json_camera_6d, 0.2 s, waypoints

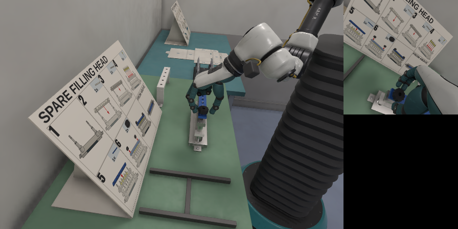R 93 -17 602, -4 81 59, -97 -17 17, 33, tips 14 22 125, 24 70 126, 6 70 125, -10 42 58, -22 41 53. Base. Camera 470, 6 -81 -59
{"arm": {"position": [0.093, -0.017, 0.602], "rotation": [-0.239, 0.563, -0.791, -0.970, -0.171, 0.172], "gripper": 0.033, "thumb": [0.014, 0.022, 0.125], "index": [0.024, 0.070, 0.126], "middle": [0.006, 0.070, 0.125], "ring": [-0.010, 0.042, 0.058], "little": [-0.022, 0.041, 0.053]}, "base": [0.000, 0.000, 0.000]}

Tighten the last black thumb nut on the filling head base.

{"arm": {"position": [0.092, -0.018, 0.602], "rotation": [0.278, 0.573, -0.771, -0.960, 0.133, -0.247], "gripper": 0.033, "thumb": [0.015, 0.023, 0.125], "index": [0.024, 0.070, 0.125], "middle": [0.007, 0.070, 0.125], "ring": [-0.010, 0.040, 0.064], "little": [-0.021, 0.040, 0.057]}, "base": [0.000, 0.000, 0.000]}
